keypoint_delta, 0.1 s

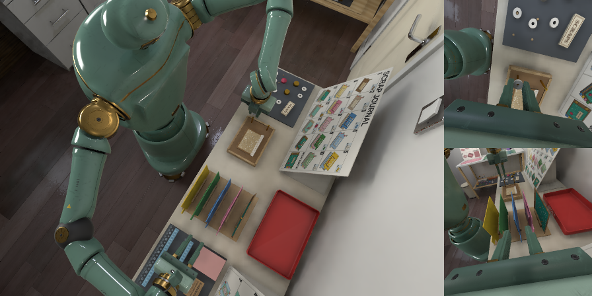R -85 769 -50, 46 50 73, 86 -5 -51, 30. L 123 827 415, 0 100 0, 87 0 -50, 19. Base. Camera 920, 0 95 31, 100 0 0

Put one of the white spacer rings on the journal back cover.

R500500500 L497507493494499504507499497 B500500500
